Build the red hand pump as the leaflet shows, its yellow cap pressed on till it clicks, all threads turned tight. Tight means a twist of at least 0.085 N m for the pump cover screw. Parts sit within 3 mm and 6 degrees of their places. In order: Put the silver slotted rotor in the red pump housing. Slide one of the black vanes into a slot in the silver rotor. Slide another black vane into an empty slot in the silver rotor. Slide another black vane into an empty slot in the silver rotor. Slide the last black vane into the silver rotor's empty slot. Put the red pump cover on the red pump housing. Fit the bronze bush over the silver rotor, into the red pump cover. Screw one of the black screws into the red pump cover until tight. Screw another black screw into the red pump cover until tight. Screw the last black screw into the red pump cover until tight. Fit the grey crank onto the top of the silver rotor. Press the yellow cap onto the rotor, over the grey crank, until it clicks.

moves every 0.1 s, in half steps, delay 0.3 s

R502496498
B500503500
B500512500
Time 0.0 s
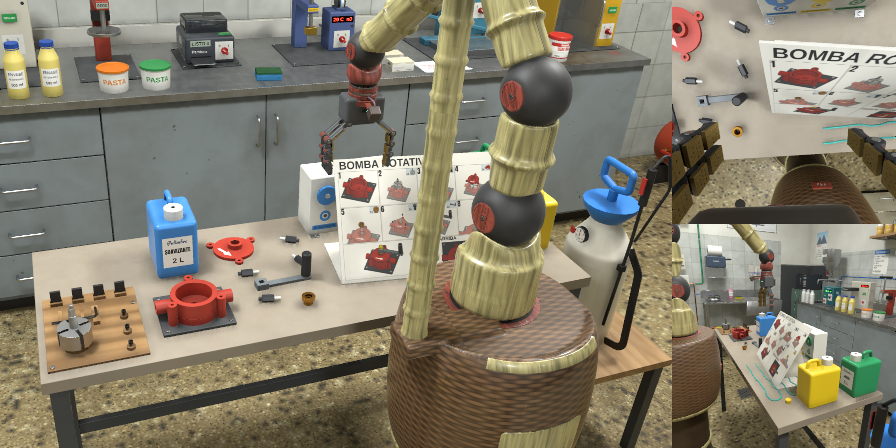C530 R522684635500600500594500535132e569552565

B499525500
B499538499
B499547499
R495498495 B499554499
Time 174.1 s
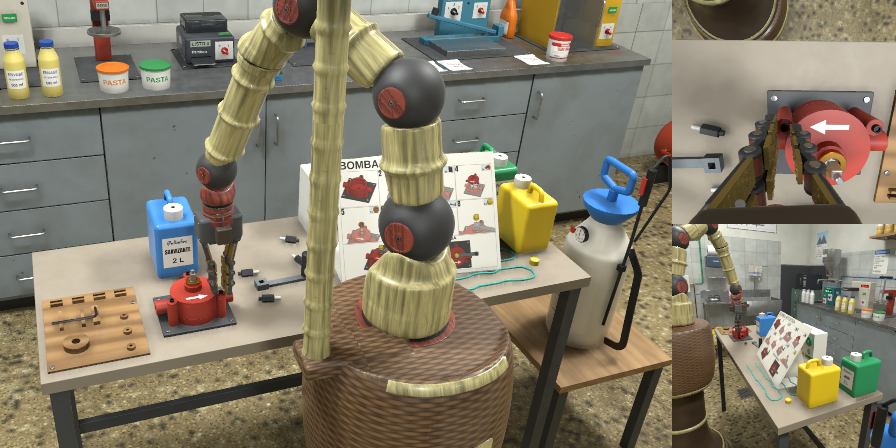C530 R450733583501600500410500457011e494572555

hold
hold
hold
R506498499500546500500
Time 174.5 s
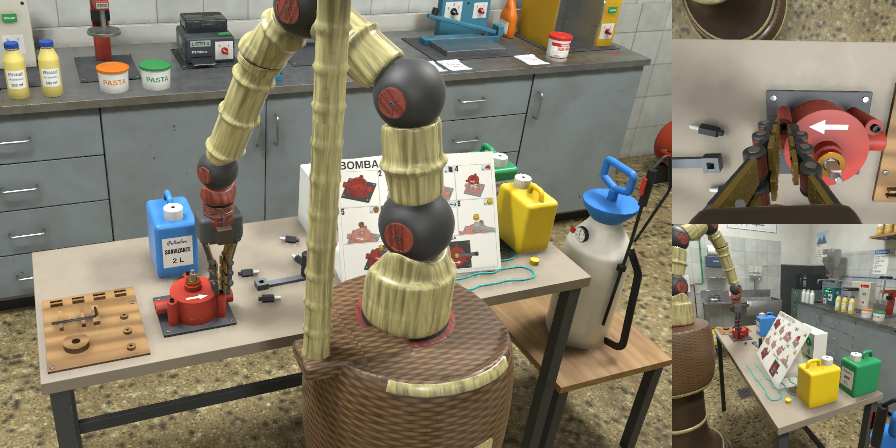C530 R450733583500600500409500457008e494572555

R508498500500592500500
R510498500500618500500
R511498498500620498500
R509498498500620498500
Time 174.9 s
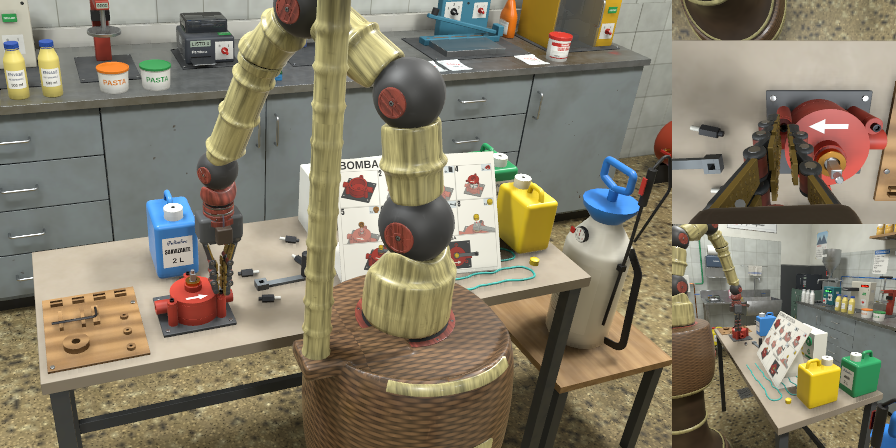C530 R450733583500600500406500466008e494572555

R509498496500620500500
R509498496500620500500
R507498495500622500500
R507498493500622500500
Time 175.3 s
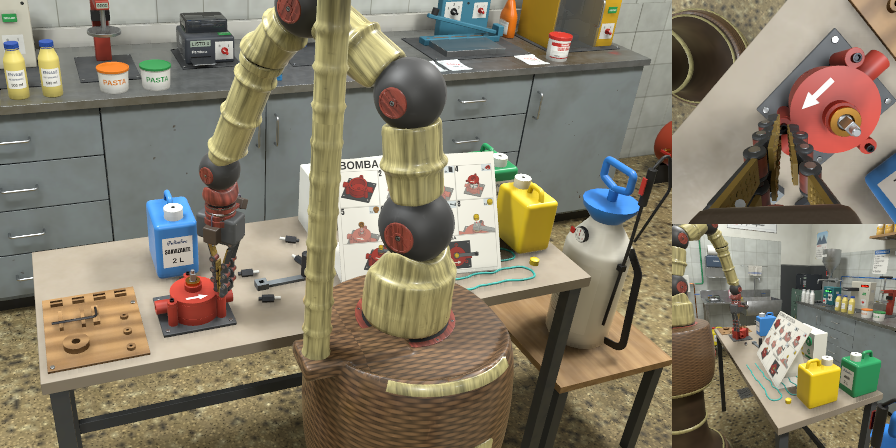C530 R451733583500600500411500546008e494572555

R506498493500620500500
R504498493500620500500
R504498493498620500500
R501498494498622500500
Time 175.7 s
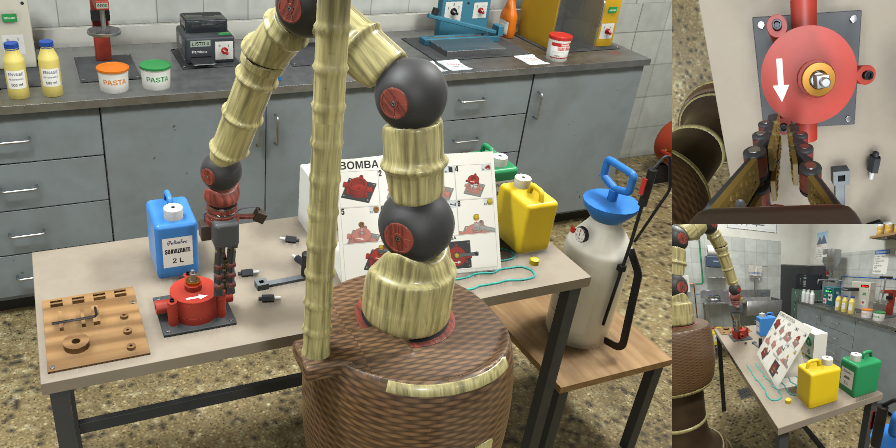C530 R452733582500600500474500597008e495572554

R501498494500622500500
R499498494500622500500
R499498496500620500500
R498498498500620502500
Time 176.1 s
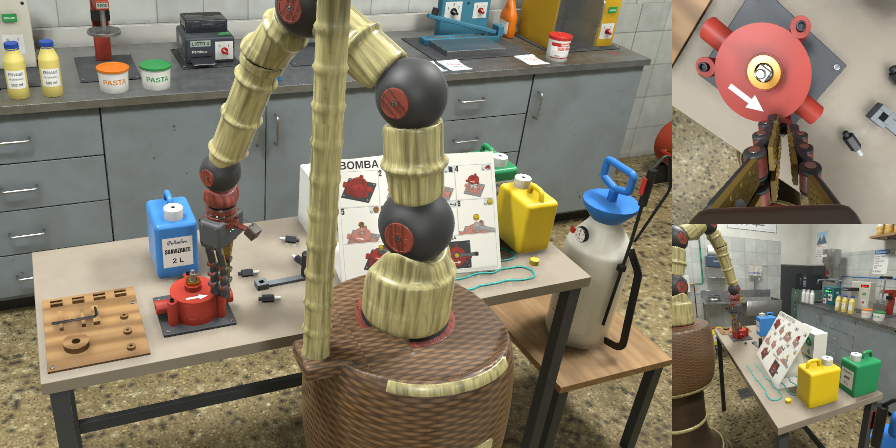C530 R452733581500600500554500584008e495572554

R498498498500620502500
R498498500500622500500
R498498500500620500500
R500498502500610500500
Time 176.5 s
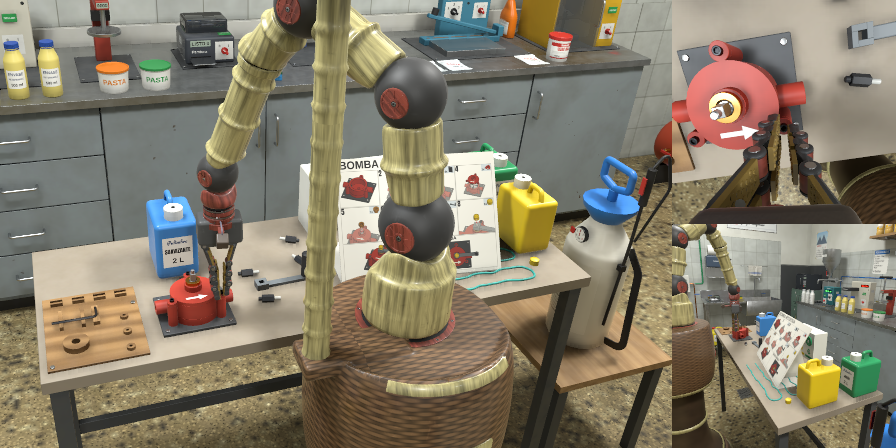C530 R451733581501600500596499527008e494572554

R500498502500596500500
R502498502500582500500
R502498500502570500500
R502498500502552500500
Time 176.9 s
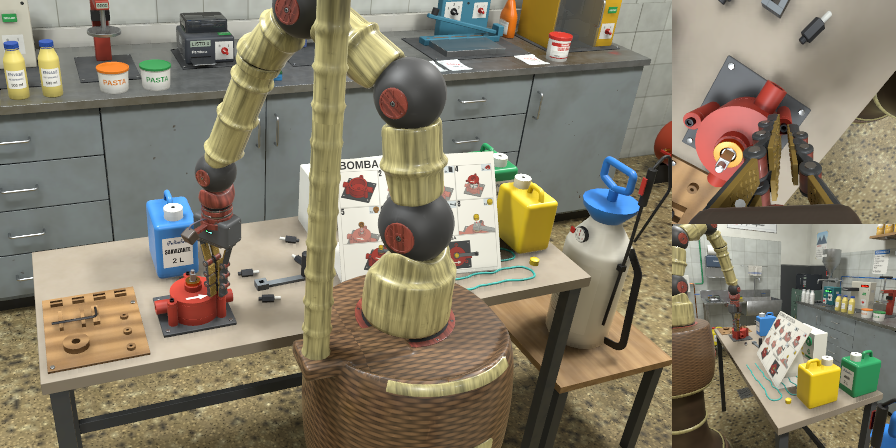C530 R450733581500600500580499440008e494572554

R502498500500536500500
R502498498500520500500
R502498498500508500510
R502496498500502500507
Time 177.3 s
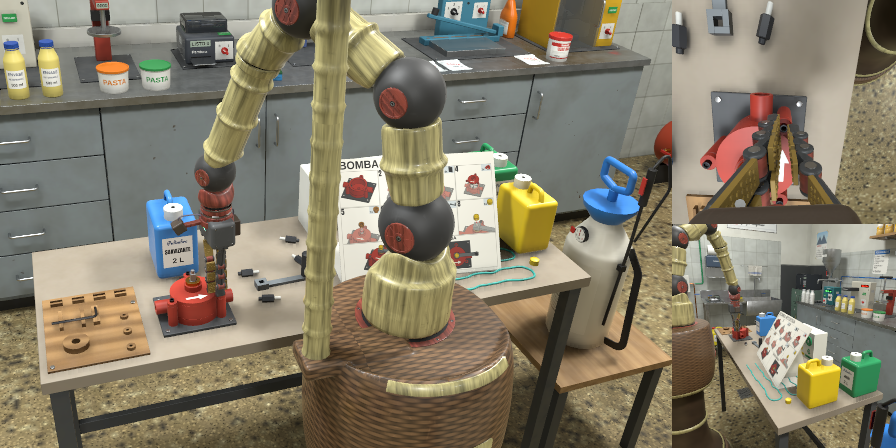C530 R450733582500600500543500410008e493572554

hold
hold
hold
hold
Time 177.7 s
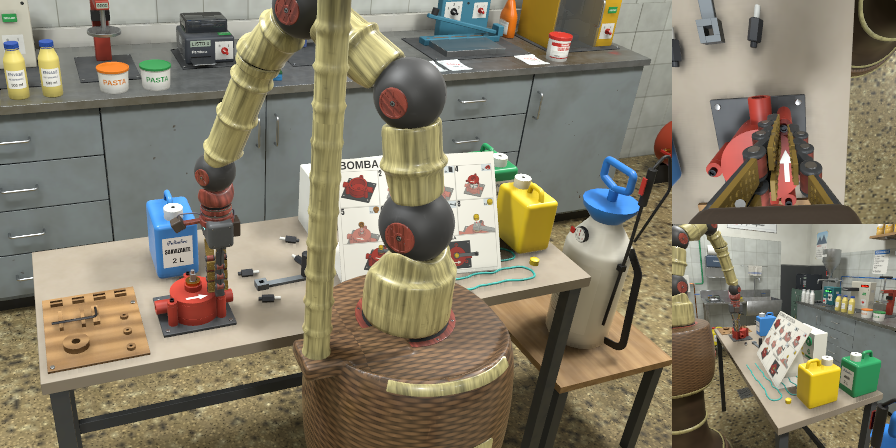C530 R450733582501600500535500406010e493572554

hold
hold
hold
R502484498
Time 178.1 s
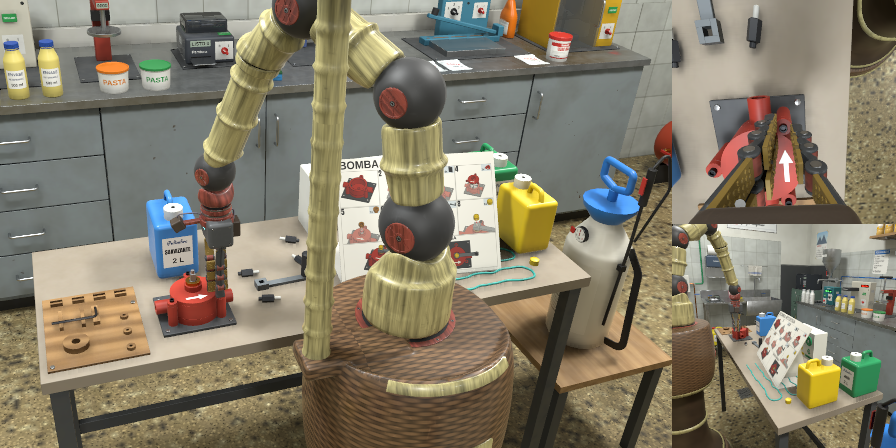C530 R450733582501600500535500406015e493572554

R504470501500500502527
R507462506
R514466513500500500500
R523480527
R531496545500498500500
R542514564500496500500
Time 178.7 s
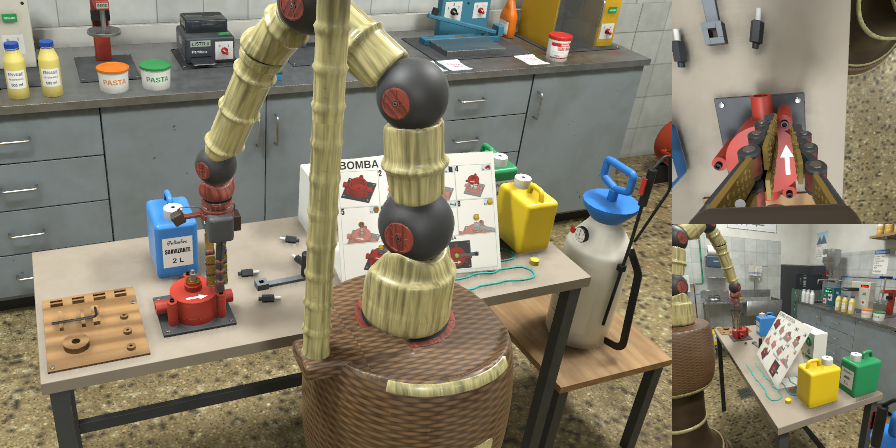C530 R450730582500600500535500406015e496570553

R551526578502494500500
R558534585502494498500
R558536587502494498500
R552534576
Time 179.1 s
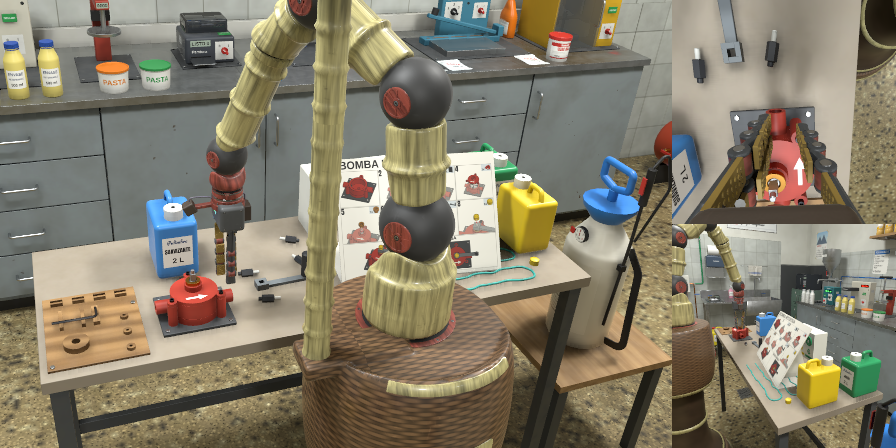C530 R455728590500600499536499407033e499569557

R542528562502496500500
R532518543
R521510529
R512502513502498498500
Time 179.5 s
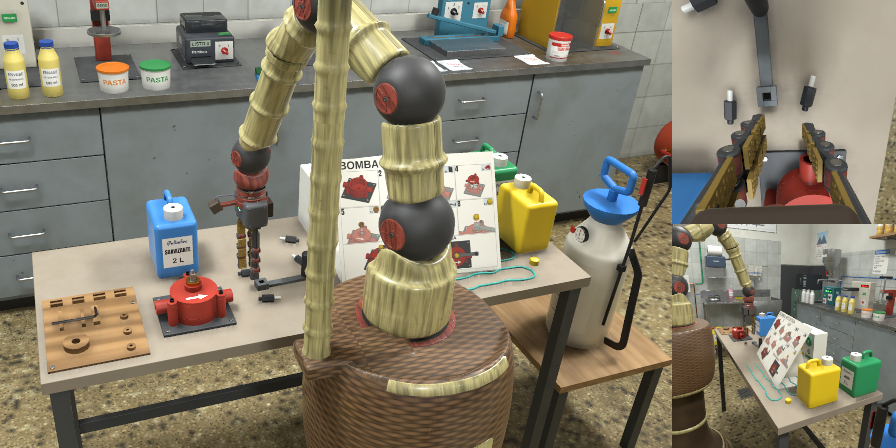C530 R466735607500600499540499408042e501575569

R505500503
hold
hold
hold
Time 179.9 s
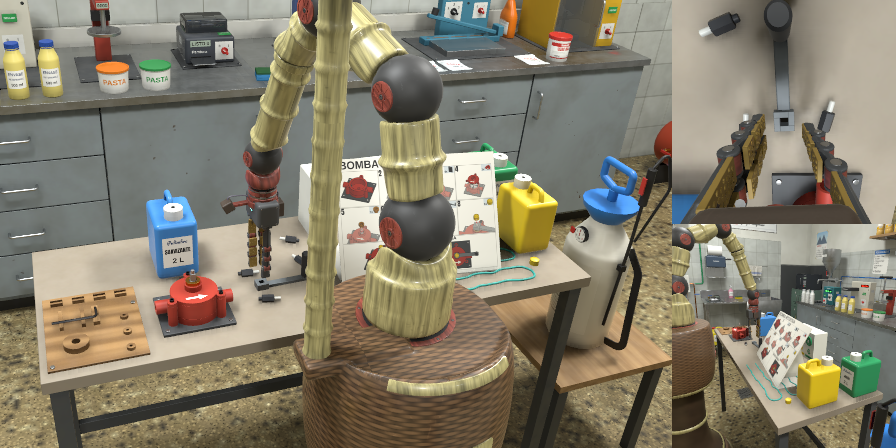C530 R470738614500600500541500409042e503578574

R502510498
R502524498500500502500
R503536496
R502536500
